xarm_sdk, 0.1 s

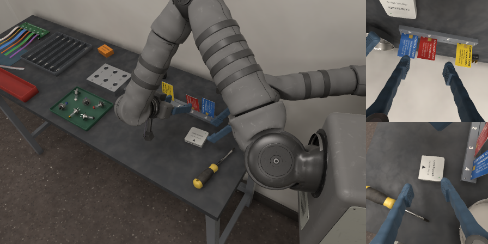R 316 394 79, 0 58 -82, 100 0 -1, 56. L 370 530 133, 72 -29 -63, 37 93 -1, 68. Camera -304 311 868, 62 19 -76, 20 -98 -8
right.set_servo_cartesian([315.9, 394.1, 78.8, -179.6, -35.2, 89.7])
right.set_gripper_position(386)
left.set_servo_cartesian([370.1, 530.2, 133.1, -179.3, 51.1, 159.0])
left.set_gripper_position(465)

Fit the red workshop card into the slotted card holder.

right.set_servo_cartesian([316.0, 394.0, 78.8, -179.6, -35.2, 89.7])
left.set_servo_cartesian([367.9, 531.3, 134.7, -179.0, 51.2, 159.1])
